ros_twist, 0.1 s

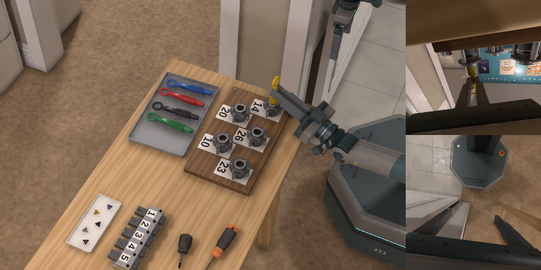R 362 1 781, 0 0 -100, 0 100 0, 128. L 444 397 897, 94 -25 23, 26 97 -1, 12. Camera 78 1678 2353, 26 -56 -78, -90 -43 0

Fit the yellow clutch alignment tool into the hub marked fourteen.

right_twist: {linear: {x: 0.000, y: 0.000, z: 0.000}, angular: {x: 0.00, y: 0.00, z: 0.00}}
right_gripper: {position: 0.128}
left_twist: {linear: {x: 0.000, y: 0.000, z: 0.000}, angular: {x: 0.00, y: 0.00, z: 0.00}}
left_gripper: {position: 0.052}
